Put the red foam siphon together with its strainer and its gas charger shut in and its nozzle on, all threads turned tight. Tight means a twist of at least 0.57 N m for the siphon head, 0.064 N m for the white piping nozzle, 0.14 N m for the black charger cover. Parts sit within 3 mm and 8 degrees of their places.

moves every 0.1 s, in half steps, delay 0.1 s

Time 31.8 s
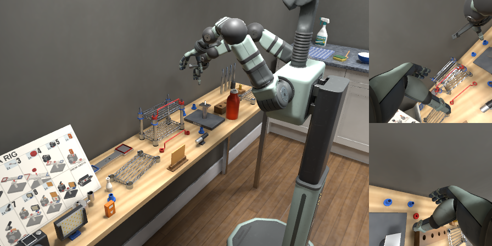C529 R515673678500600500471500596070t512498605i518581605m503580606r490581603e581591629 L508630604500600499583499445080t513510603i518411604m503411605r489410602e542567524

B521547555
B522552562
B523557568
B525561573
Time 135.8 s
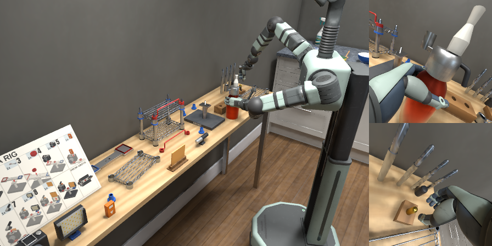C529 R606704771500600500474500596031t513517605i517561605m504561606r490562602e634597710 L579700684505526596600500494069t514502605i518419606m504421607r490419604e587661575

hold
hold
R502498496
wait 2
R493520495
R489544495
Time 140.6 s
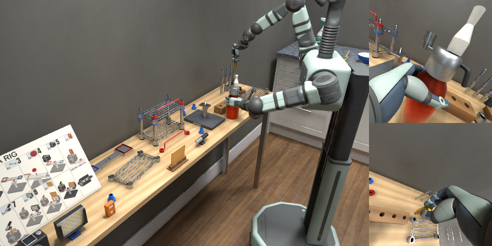C529 R578652707500600501462499593010t513526605i518548605m503550605r489544602e638560653 L579700684506526596600500494069t514502605i518419606m503421607r490419604e588661575

R463498393498494499500t500510497
R462498395498494499500i499496498m501494497e488510458
R462502399500494500500e484510482
R467510410e475510507
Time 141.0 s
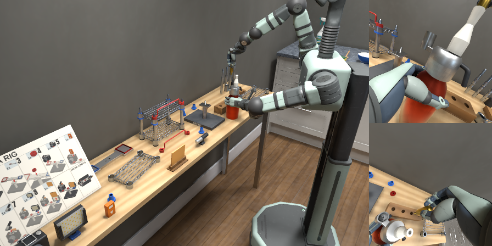C529 R570652685500600500458500591010t513527604i517548605m503550605r489544602e636562644 L579700684505526596600500494070t514502605i517418606m503421607r490419604e588661575

R479530441499496502500i500497499e467514521
R491546475
R500534496
hold
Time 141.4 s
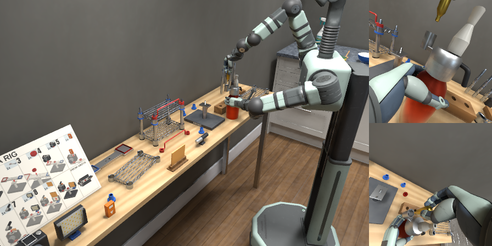C529 R565658675499600500456499590010t513527604i517548605m503550605r489544602e631564646 L579700684505526596600500494070t514502605i517418606m503422607r490419604e588661575

R503498499
hold
hold
R500502500
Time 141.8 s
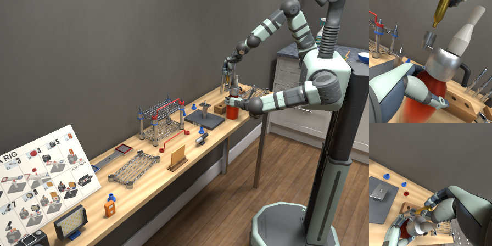C529 R565660675499600500456500590010t513527604i517548605m503550605r489544602e630565646 L579700684505526596600500494070t514502605i517418606m503422607r490419604e588661575

R498506499
R498510499
R501510498
R503508499
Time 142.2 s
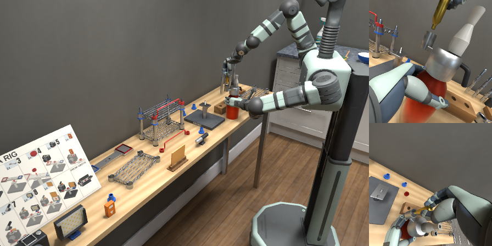C529 R565661675499600500456500590010t513527604i517548605m503550605r489544602e628566646 L579700684505526596600500494070t514502605i517418606m503422607r490419604e588661575

R503508499
R503510499
R501510498
R501508498
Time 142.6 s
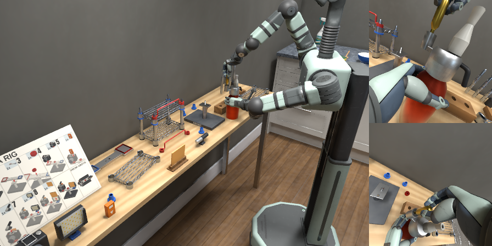C529 R565664675499600500456500590010t513527604i517548605m503550605r489544602e627567647 L579700684505526596600500494070t514502605i517418606m503422607r490419604e588661575

R501508498
R503508497
R503510497
R501510498
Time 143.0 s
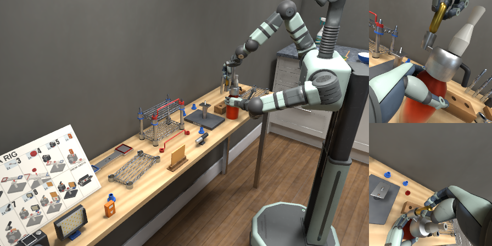C529 R565665675499600500456500590010t513527604i517548605m503550605r489544602e626567647 L579700684505526596600500494070t514502605i517418606m503422607r490419604e588661575

R501508498
R501508498
R503510499
R503510499
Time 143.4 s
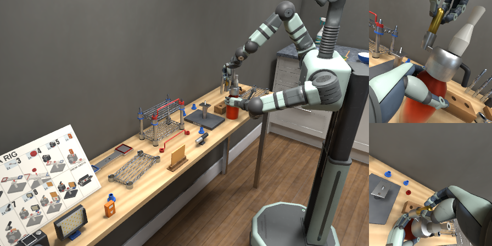C529 R565668675499600500456500590010t513527604i517548605m503550605r489544602e624569647 L579700684505526596600500494070t514502605i517418606m503422607r490419604e588661575

R501508498
hold
hold
R503498497
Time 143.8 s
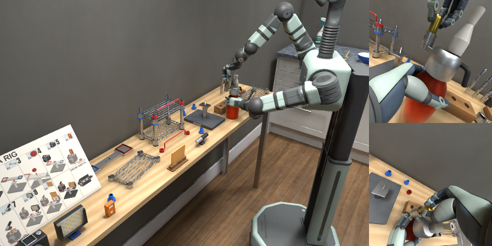C529 R565670675499600500456500590010t513527604i517548605m503550605r489544602e623569647 L579700684505526596600500494070t514502605i517418606m503422607r490419604e588661575

hold
Rt499508498i500497499m501495498
Rt500503500i500499500m500498500
R501496498t500499500i500501500m500501500
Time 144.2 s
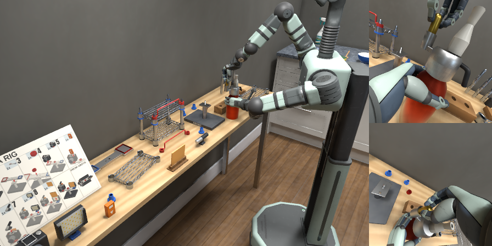C529 R565670675499600500456499590010t513527604i517548605m503550605r489544602e623569647 L579700684505526596600500494070t514502605i517418606m503422607r490419604e588661575

R501494498r500501500
R503494499t500499500i500501500r500502500
R503494499i500501500m500501500r500502500
R503490499t500497500i500503500m500503500r500504500
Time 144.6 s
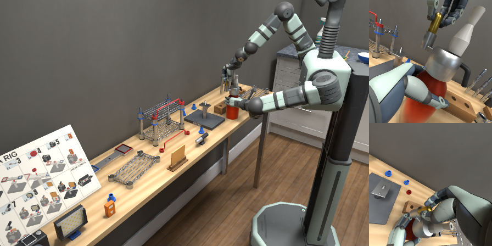C529 R565669675499600500456500590014t513525605i518550605m503552606r489544602e624569647 L579700684505526596600500494070t514502605i517418606m503422607r490419604e588661575

R502468496t500494499i500507500m500507499r500509500
R502446501t500493499i500510500m500508499r500513500
R507440518t500495500m500506500
R512448542r500508500
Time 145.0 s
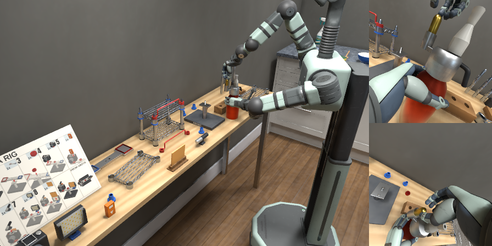C529 R565663675499600500456499590025t513520604i518556605m503558605r489553602e628566647 L579700684505526596600500494070t514502605i517418606m503422607r490419604e588661575

R516468570
R518486590i500501500m500501500r500503500
R520496597500506504500t500496500i500505501m500505500r500505500
R522498596502514512500t500493500i500508501m500508500r500508500
